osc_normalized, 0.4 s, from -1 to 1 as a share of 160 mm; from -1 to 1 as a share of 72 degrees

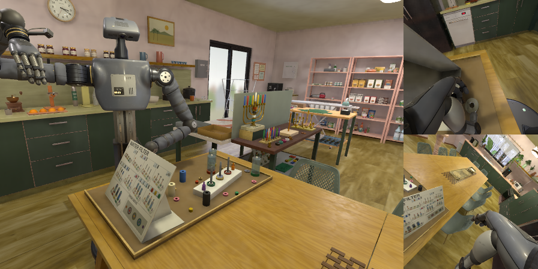R 446 -297 1325, 0 -1 -100, 87 50 0, 96, tips 15 -12 123, 21 106 124, 4 106 125, -13 107 122, -28 104 102. L 224 -9 788, -36 -17 -92, -59 80 9, 28, tips 16 -17 107, 16 -77 107, 6 -44 74, -10 -40 66, -21 -39 59. Base. Camera 1365 -48 1361, -89 36 -27, 37 93 3

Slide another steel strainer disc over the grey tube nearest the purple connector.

[0.000, 0.000, 0.000, 0.000, 0.000, 0.000, -1.00, 0.000, 0.000, 0.000, 0.000, 0.000, 0.000, 0.000, 0.000, 0.000, 0.000, 0.000, 0.000, 0.000, 0.000, 0.000, -0.001, 0.002, -0.115, 0.000, 0.000, 0.007, 0.41, 0.000, 0.000, 0.000, 0.000, 0.000, 0.000, 0.000, 0.000, 0.000, 0.000, 0.000, 0.000, 0.000, 0.000, 0.000, 0.000, 0.000, 0.000]
